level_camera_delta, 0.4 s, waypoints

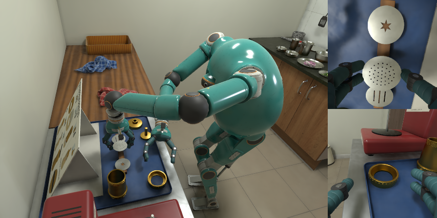R 27 680 582, -2 29 -96, -99 -13 -1, 91, tips 0 -55 145, 12 53 147, -12 53 147. L -145 677 641, 2 100 2, -95 3 -30, 56, tips 0 37 145, 12 -36 146, -12 -37 146. Camera 737, 4 59 80, 100 -7 0

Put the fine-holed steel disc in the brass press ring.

R500501500500500500501t500500500i500500500m500500500 L537421472500474499485t500495499i500502500m500503500
